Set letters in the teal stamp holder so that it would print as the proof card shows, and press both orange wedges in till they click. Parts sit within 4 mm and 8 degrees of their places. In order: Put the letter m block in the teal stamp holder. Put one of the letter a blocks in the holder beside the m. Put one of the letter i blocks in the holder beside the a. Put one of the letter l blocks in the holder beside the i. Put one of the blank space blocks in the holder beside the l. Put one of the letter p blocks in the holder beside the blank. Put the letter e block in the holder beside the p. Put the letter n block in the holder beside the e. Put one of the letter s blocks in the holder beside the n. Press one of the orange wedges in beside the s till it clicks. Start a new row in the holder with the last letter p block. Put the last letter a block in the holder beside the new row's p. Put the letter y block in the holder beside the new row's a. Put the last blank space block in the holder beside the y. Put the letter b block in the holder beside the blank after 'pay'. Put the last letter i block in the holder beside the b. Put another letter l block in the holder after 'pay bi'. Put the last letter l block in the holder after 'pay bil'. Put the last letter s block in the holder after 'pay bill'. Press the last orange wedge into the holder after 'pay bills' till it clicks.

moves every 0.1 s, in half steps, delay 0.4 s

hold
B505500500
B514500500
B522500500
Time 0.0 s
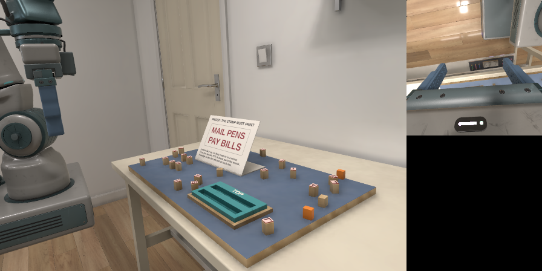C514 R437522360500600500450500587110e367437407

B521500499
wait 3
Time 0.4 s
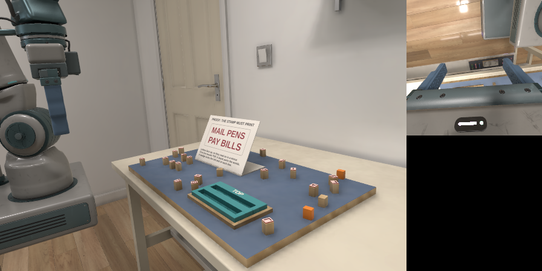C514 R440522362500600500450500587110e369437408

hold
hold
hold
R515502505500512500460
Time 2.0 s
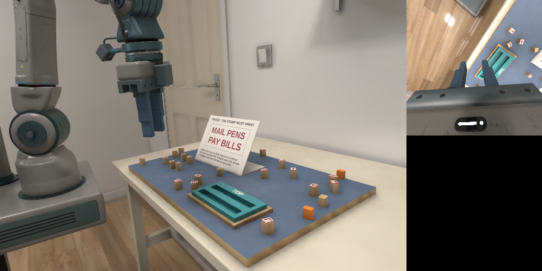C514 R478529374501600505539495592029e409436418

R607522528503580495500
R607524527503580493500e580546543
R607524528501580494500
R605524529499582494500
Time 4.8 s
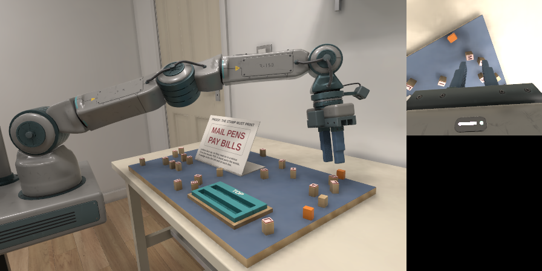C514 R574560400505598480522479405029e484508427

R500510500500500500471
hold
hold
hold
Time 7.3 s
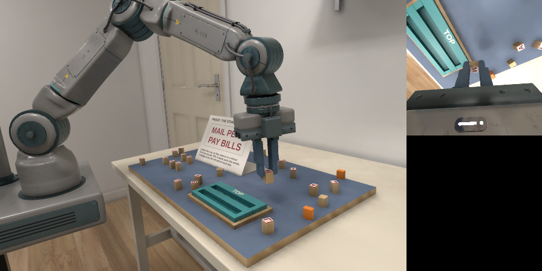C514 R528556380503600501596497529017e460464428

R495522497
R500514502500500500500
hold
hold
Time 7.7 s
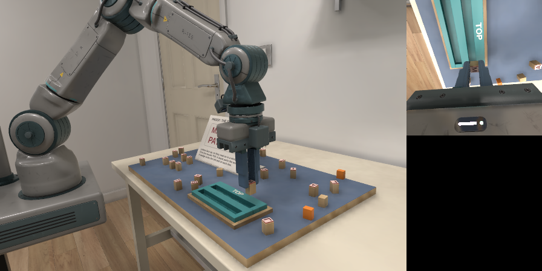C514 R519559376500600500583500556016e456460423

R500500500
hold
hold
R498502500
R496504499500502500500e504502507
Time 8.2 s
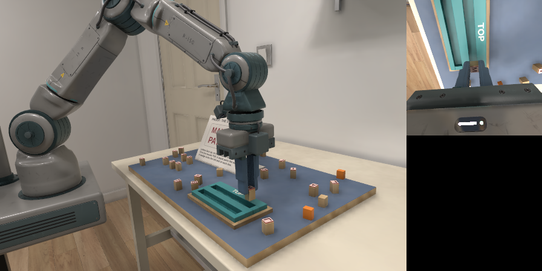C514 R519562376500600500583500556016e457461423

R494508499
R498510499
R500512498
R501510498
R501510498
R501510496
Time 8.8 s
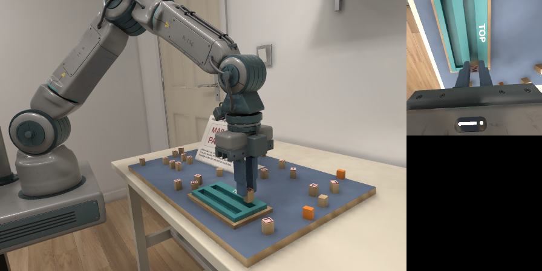C514 R518563376500600500583500555016e458461424

R501512496
R501512498
R501510498
R500506500
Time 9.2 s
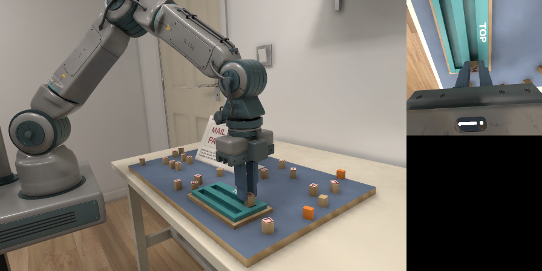C514 R518565375500600500583500555016e459462424

R500504500500500500510
R500502500500500500508
hold
hold
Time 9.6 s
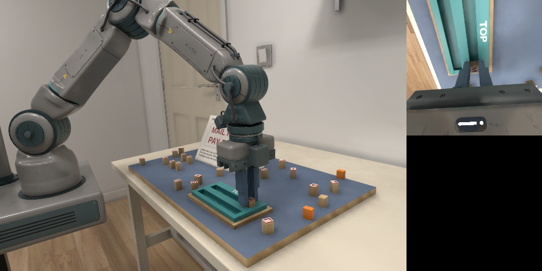C514 R519568375500600500583500555016e460464423

hold
hold
R500484500
R499468504500502500505
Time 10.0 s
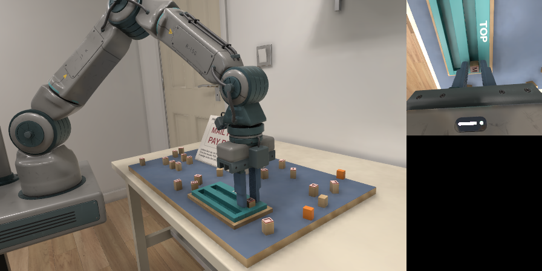C514 R519568375500600500583500555024e460464423

R488462519500514500500
R476468536500528500500
R459476561500546500500
R447484580500560500500
R440490594500568502500
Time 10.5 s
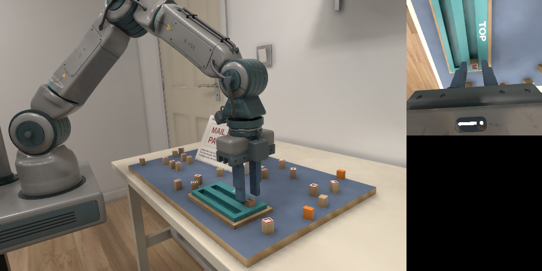C514 R518564375500600500584500554029e459462423

R436494597500572502500
R438496595500572502500
R441498590500568502500e438480562
R448504578500558502500
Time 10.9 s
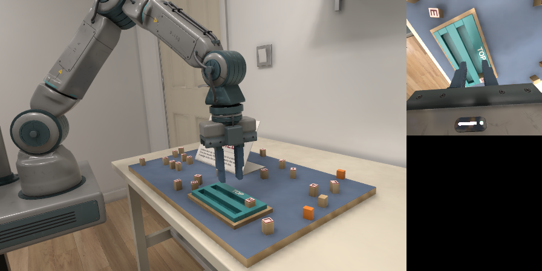C514 R510559389501600500598499522029e450456432

R458510565500548502500
R473514541500532500500
R485518522500518500500
R494514510
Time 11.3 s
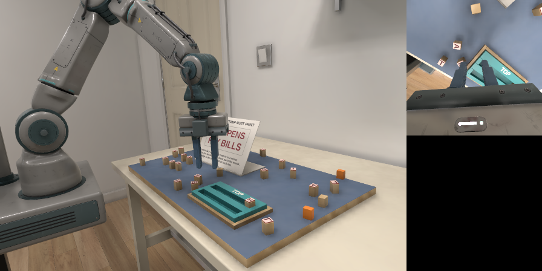C514 R497559408500600500596500473029e437450445

hold
hold
hold
R500520502500502500500
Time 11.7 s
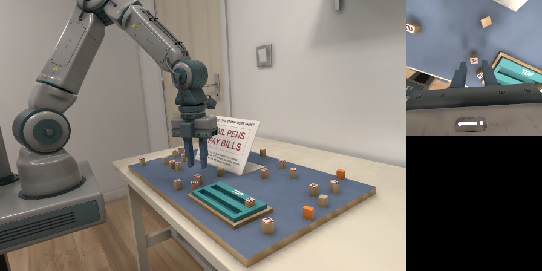C514 R492562416500600500588500453029e432449451

R500538502
R502540501500502502500
R502526500
R500512500
R500506500500500498471
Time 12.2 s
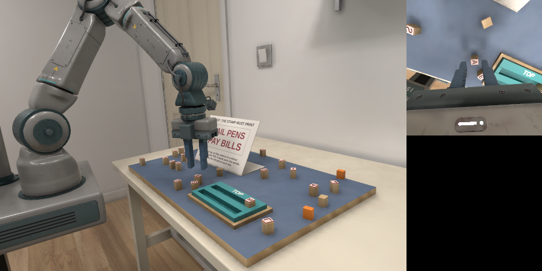C514 R492563416500600500588500453029e433450452

hold
R500500500500500500500
hold
R500496500
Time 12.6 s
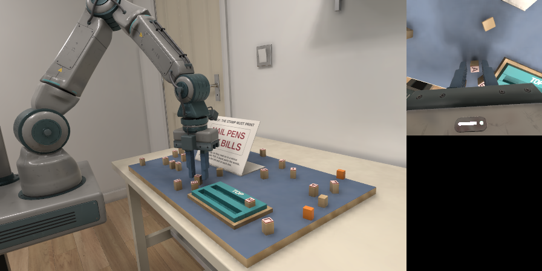C514 R492569416499600500588501452029e437452453

R500482500
R500466498
R504454493500494500500
R510450483500486500500
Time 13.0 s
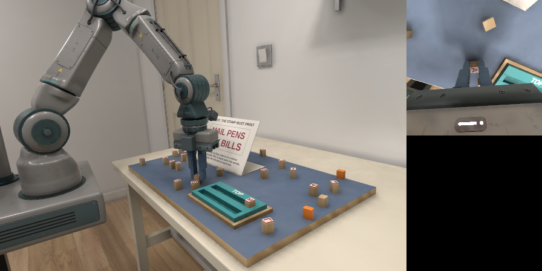C514 R492570416500600500588500452016e437452453

R524458462500468500500
R539468438500450500500
R551482420500438500500
R556490415500430500500
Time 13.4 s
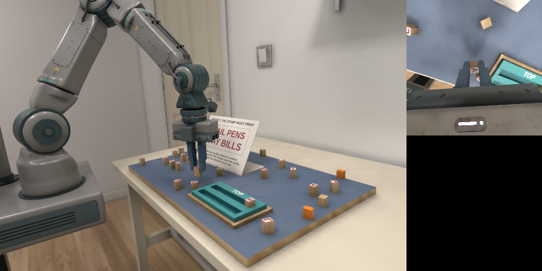C514 R493562416500600500589500455016e433450452

R556496413500428498500
R556500413500428498500
R551504418500434498500
R545508430500442498500
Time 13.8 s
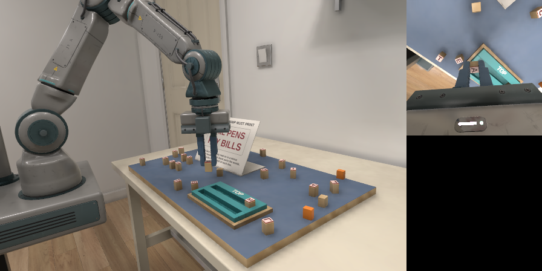C514 R501557402500600500599500490016e437450444

R533516447500456498500
R522524464500470500500
R512528483500484500500
R505524495
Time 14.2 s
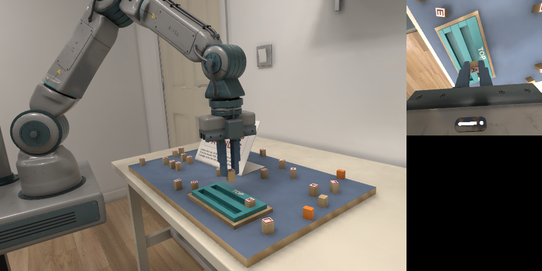C514 R512557385500600500592500538016e449454432

R498516500
hold
R500502500
hold
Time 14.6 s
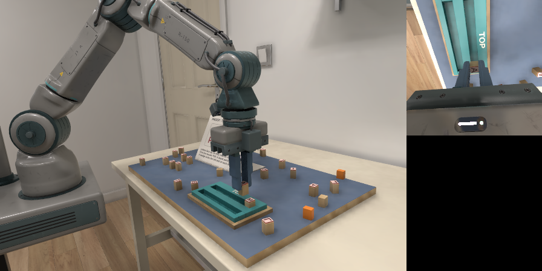C514 R516562379500600500583500555016e455459425

hold
R500502500
R501506498
R501510498
R501510498
R501512498
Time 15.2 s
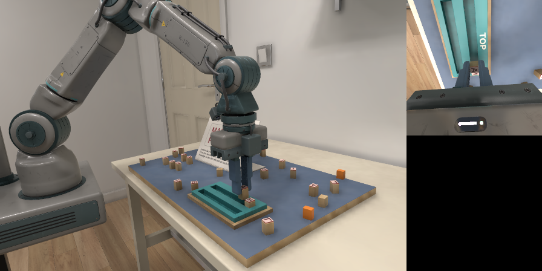C514 R516563379500600500584500555016e456460425

R501512498
R501512498
R501510498
R501510498
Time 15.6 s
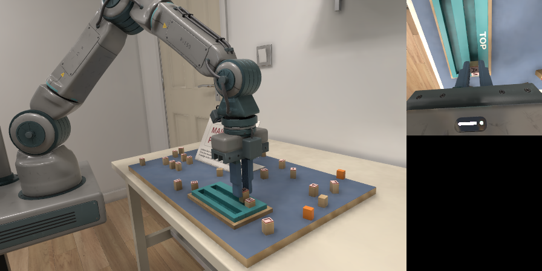C514 R516565378500600500584500555016e457461425

R501506498
R500504498500500500510
R500502500500500500508
hold
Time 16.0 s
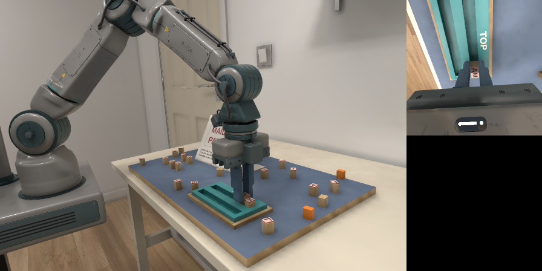C514 R517567378500600500584500555016e458462424

hold
hold
hold
R500484500
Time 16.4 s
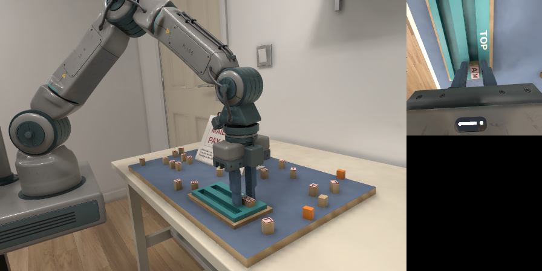C514 R517568377500600500584500555024e459462424

R502468501500498500505
R514460515500492500500
R530466534500486500500
R555478559500474500500e510510526
R570488578500466500500e522522532
R580496590500460500500
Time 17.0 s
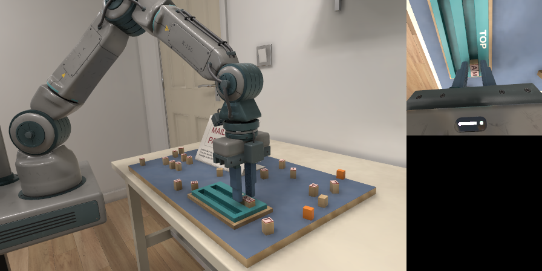C514 R517565378500600500583500555026e457461424

R585498593500460500500
R585498593500458500500
R580500588500460498500
R569506576501466498500
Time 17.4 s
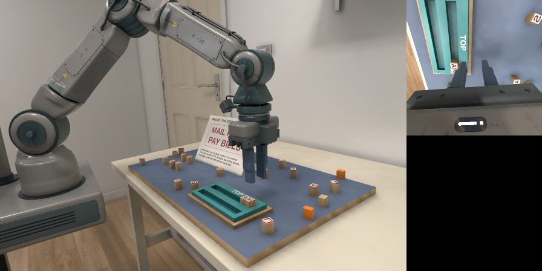C514 R527560388500600500573500568029e459463429

R555510561502474500500
R536518541500482500500
R520520522500490498500
R508514508
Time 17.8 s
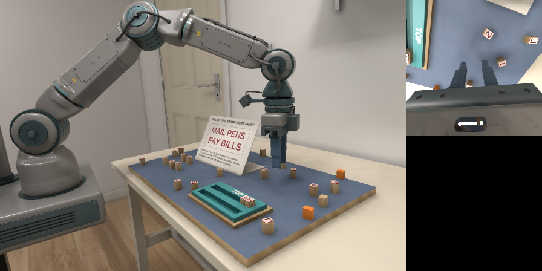C514 R544560407500600499550501587029e466471434

hold
hold
hold
R502514500500498500500
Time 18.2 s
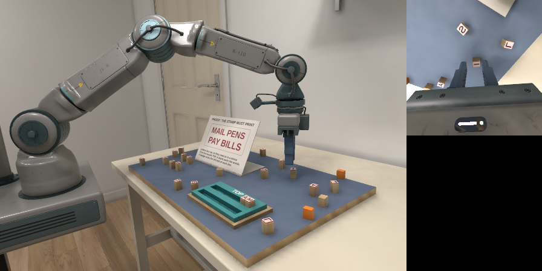C514 R553563417500600499537501593029e471478435

R502528500
R502532500
R500522500
R500512500
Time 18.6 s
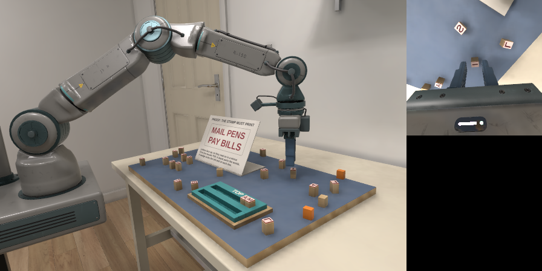C514 R553564417500600500537500593029e471479435

R500506500500500500471
hold
hold
hold
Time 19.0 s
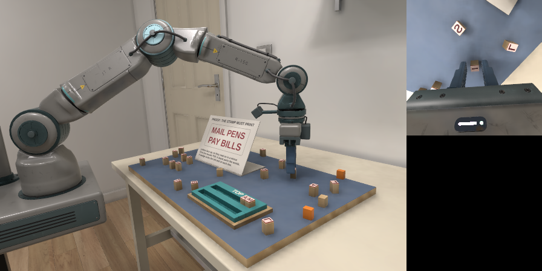C514 R554569417500600500536500593029e472481435

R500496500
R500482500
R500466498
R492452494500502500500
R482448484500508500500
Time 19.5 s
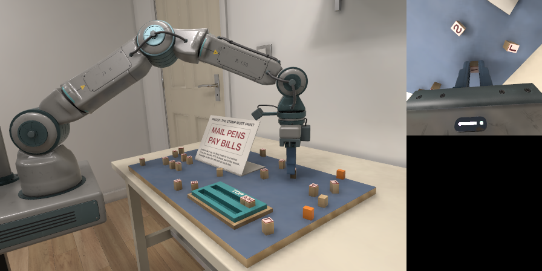C514 R554570417500600500536500593016e473481435

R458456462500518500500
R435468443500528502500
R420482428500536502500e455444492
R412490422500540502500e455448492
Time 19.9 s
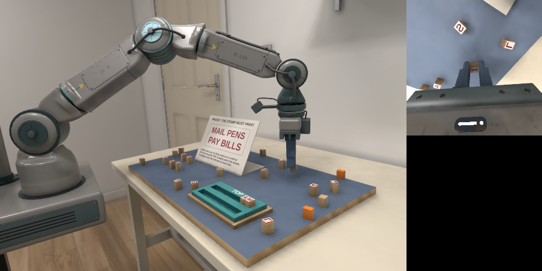C514 R553564416500600500536500593016e471479435

R409496418500542500500
R411498418500542500500
R417502425500538502500
R427508435499532502500
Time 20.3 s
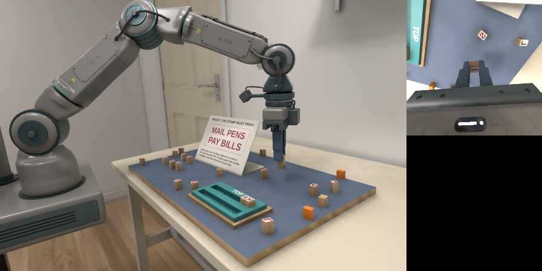C514 R541557406500600500553500585016e463468433

R443516450498524500500
R461524466500518500500
R479528482
R494526493
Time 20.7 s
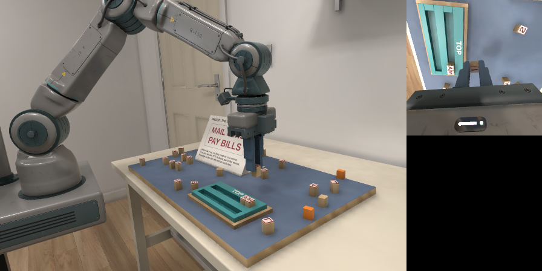C514 R523556390500600501575499566016e455459429

R500516500498500500500
R500508500
hold
hold
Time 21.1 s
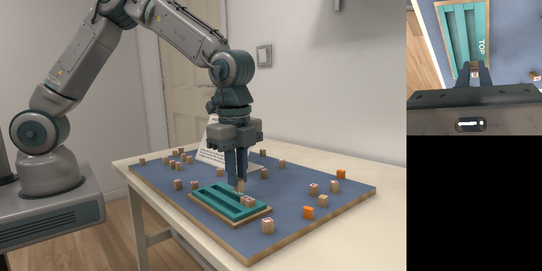C514 R514561382500600501583500555016e453457427

hold
hold
R502504500
R503508497
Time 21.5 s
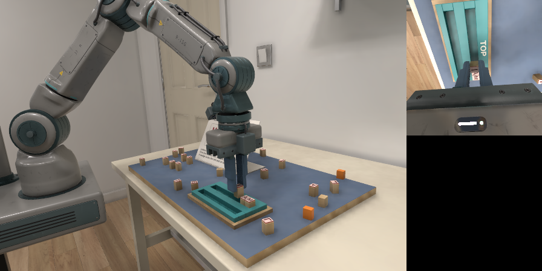C514 R514563382500600500583500555016e454458427

R501512498
R501512498
R501510498
R503510497
R501510498
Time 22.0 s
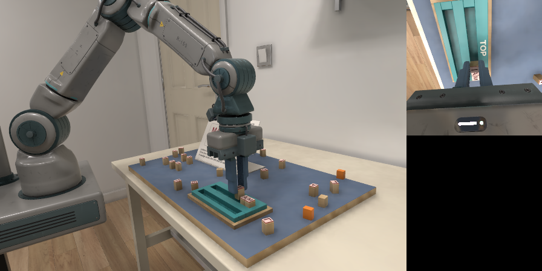C514 R514564381500600500583500555016e455459427

R501510498
R500508498
R500506498500500500510
R500502500500500500508
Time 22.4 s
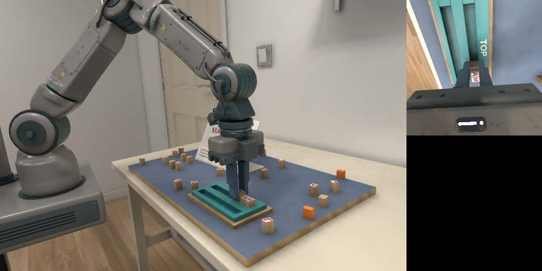C514 R515567381500600500583500555016e456460426

hold
hold
R500500500
hold
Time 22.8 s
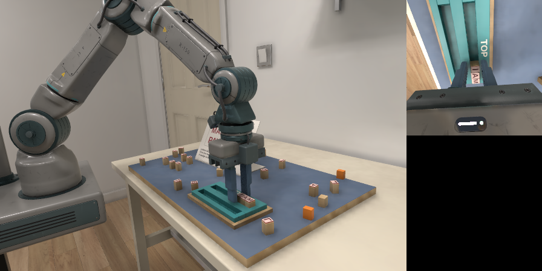C514 R515568380500600500583500555026e457460426

hold
R500484500
R503470503500500500505
R512462518500498500500
R524468540500494500500
R543478568500488500500
R557486587500484500500
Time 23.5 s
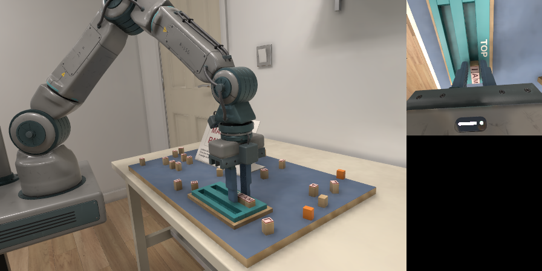C514 R515567380500600500583500555024e457460426

R565496602500482500500
R568498605500482500500
R568500607500482500500e526536543
R570500607502482500500e528542543
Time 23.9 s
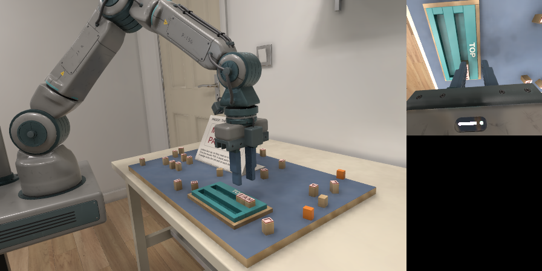C514 R520560388500600500581500559029e455459429

R568500605502482500500
R564500598502482500500
R554506584500484500500
R544512568500488500500
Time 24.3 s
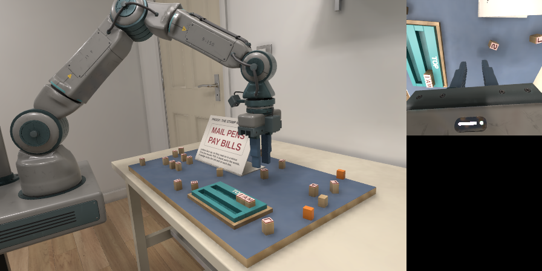C514 R534560409500600500573500569029e459464438

R529516545
R516520525501496498500
R506514509
hold
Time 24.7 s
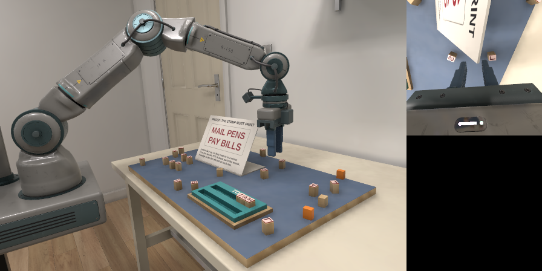C514 R547560429499600500563500577029e465474445

R500500498500500500500
R500500500
hold
R500502500
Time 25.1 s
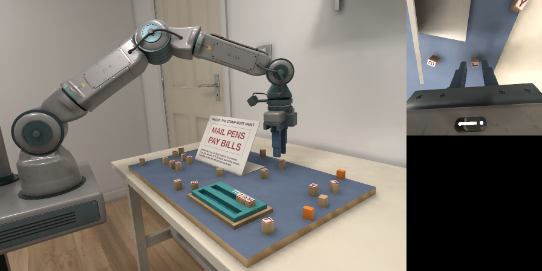C514 R551564436500600500561500580029e468479447

R502514500500502500500
R502526500
R502530500500502500500
R500522500
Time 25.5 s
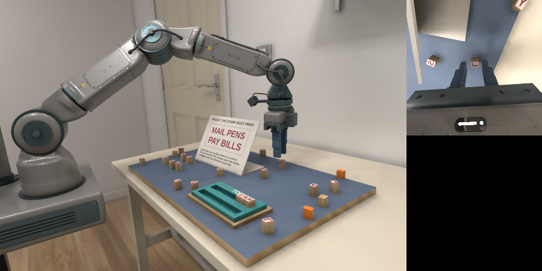C514 R551564436500600500561500580029e468479447

R500512500
R500506500500500500471
hold
hold
